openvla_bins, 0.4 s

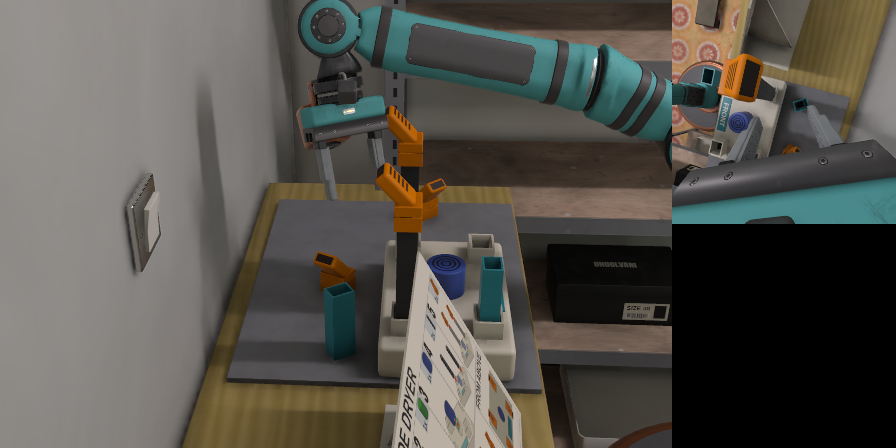R 28 -53 1303, 17 98 13, -93 20 -32, 63. Base. Camera 873, -2 -87 -49

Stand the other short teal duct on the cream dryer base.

117 190 146 124 118 119 147 128 128 128
